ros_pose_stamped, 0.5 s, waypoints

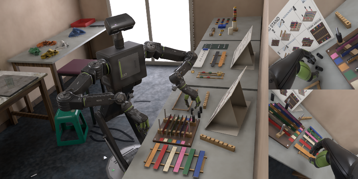R 459 -214 139, 8 -9 -99, 87 50 2, 10, tips 15 35 125, 24 59 125, 6 59 125, -10 40 66, -21 39 59. L 407 245 66, 1 1 -100, -87 -50 -1, 33, tips 15 -23 125, 24 -71 125, 7 -71 126, -10 -40 66, -21 -39 59. Base. Camera 1526 -943 1051, -74 50 -45, 60 79 -13
right_pose: {position: {x: 0.4592, y: -0.2141, z: 0.1391}, orientation: {x: 0.500, y: 0.864, z: -0.019, w: 0.058}}
right_gripper: {position: 0.0096}
right_thumb: {thumb_x: 0.0151, thumb_y: 0.0347, thumb_z: 0.1247}
right_index: {index_x: 0.0238, index_y: 0.0592, index_z: 0.1251}
right_middle: {middle_x: 0.0059, middle_y: 0.0594, middle_z: 0.1250}
right_ring: {ring_x: -0.0099, ring_y: 0.0401, ring_z: 0.0659}
right_little: {little_x: -0.0213, little_y: 0.0388, little_z: 0.0594}
left_pose: {position: {x: 0.4068, y: 0.2453, z: 0.0660}, orientation: {x: -0.865, y: 0.502, z: -0.002, w: 0.004}}
left_gripper: {position: 0.0331}
left_thumb: {thumb_x: 0.0153, thumb_y: -0.0227, thumb_z: 0.1248}
left_index: {index_x: 0.0240, index_y: -0.0708, index_z: 0.1253}
left_middle: {middle_x: 0.0068, middle_y: -0.0709, middle_z: 0.1255}
left_ring: {ring_x: -0.0102, ring_y: -0.0399, ring_z: 0.0664}
left_little: {little_x: -0.0214, little_y: -0.0394, little_z: 0.0592}
base: {forward: 0.0000, left: 0.0000, turn_left: 0.000}

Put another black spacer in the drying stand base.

right_pose: {position: {x: 0.4590, y: -0.2140, z: 0.1391}, orientation: {x: 0.500, y: 0.864, z: -0.019, w: 0.058}}
right_gripper: {position: 0.0091}
right_thumb: {thumb_x: 0.0145, thumb_y: 0.0345, thumb_z: 0.1247}
right_middle: {middle_x: 0.0059, middle_y: 0.0594, middle_z: 0.1249}
right_ring: {ring_x: -0.0100, ring_y: 0.0399, ring_z: 0.0662}
right_little: {little_x: -0.0210, little_y: 0.0388, little_z: 0.0594}
left_pose: {position: {x: 0.4067, y: 0.2464, z: 0.0356}, orientation: {x: -0.867, y: 0.499, z: 0.002, w: 0.002}}
left_gripper: {position: 0.0136}
left_thumb: {thumb_x: 0.0154, thumb_y: -0.0329, thumb_z: 0.1248}
left_index: {index_x: 0.0240, index_y: -0.0615, index_z: 0.1253}
left_middle: {middle_x: 0.0068, middle_y: -0.0598, middle_z: 0.1256}
left_ring: {ring_x: -0.0103, ring_y: -0.0399, ring_z: 0.0665}
left_little: {little_x: -0.0211, little_y: -0.0397, little_z: 0.0586}
